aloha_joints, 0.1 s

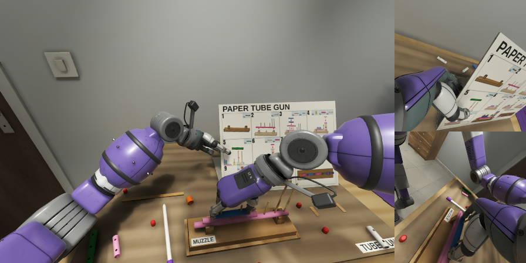R joints 135 45 -112 116 119 -42 -54, 427 -40 96, 14 5 -99, -27 96 1, 50, tips 15 2 124, 15 89 126, 6 44 68, -10 42 60. L joints 82 22 -39 91 59 -69 90, 618 -25 140, -6 -90 -44, -85 -19 50, 40, tips 15 -19 124, 23 -74 126, 6 -74 125, -10 -40 66. Torso joints 373. Base. Head 7 30. Camera 193 12 456, 86 11 -50, 13 -99 0
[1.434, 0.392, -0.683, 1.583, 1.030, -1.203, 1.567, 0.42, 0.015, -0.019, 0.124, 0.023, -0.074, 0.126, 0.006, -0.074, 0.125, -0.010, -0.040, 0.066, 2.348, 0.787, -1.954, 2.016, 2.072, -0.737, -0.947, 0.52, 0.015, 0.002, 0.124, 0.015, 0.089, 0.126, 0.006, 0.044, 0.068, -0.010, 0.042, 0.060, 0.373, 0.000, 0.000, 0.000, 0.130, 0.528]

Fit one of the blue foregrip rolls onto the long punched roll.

[1.434, 0.391, -0.683, 1.582, 1.030, -1.203, 1.567, 0.37, 0.015, -0.022, 0.124, 0.023, -0.071, 0.126, 0.007, -0.071, 0.125, -0.010, -0.041, 0.066, 2.346, 0.787, -1.954, 2.015, 2.073, -0.737, -0.950, 0.36, 0.015, 0.006, 0.124, 0.015, 0.086, 0.126, 0.006, 0.044, 0.068, -0.010, 0.042, 0.060, 0.372, 0.000, 0.000, 0.000, 0.130, 0.528]
